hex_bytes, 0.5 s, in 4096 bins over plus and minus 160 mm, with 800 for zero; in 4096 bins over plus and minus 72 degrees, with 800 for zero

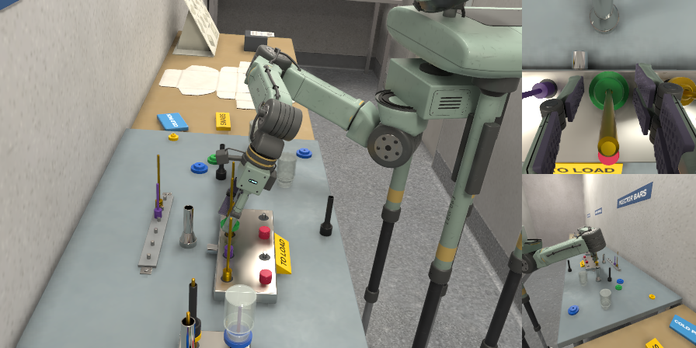R -19 644 997, -35 94 -1, -1 0 100, 50. Base. Camera 715, 3 47 88, 100 -7 0

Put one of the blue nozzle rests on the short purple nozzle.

95B8213E07CF7F986A94B800800800
